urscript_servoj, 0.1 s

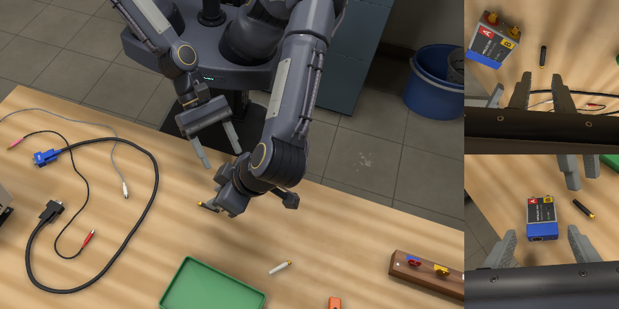R joints -29 53 16 102 48 -17 108, 475 208 854, 49 60 -63, 77 -63 0, 68. L joints 11 46 1 62 9 76 71, 581 235 865, -5 -50 -86, 100 -10 0, 26. Torso joints 419. Camera 960 388 1605, -54 -17 -82, -32 95 1
servoj([-0.5131, 0.9256, 0.2792, 1.7764, 0.8293, -0.2996, 1.8837]) # right
rq_move(98) # right
servoj([0.2006, 0.8067, 0.0125, 1.0898, 0.1564, 1.3283, 1.2451]) # left
rq_move(194) # left
set_torso([0.419])

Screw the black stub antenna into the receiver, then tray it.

servoj([-0.4764, 1.0081, 0.3133, 1.7320, 0.7667, -0.3347, 1.8965]) # right
servoj([0.2089, 0.8351, 0.0109, 1.1217, 0.1592, 1.2699, 1.2264]) # left
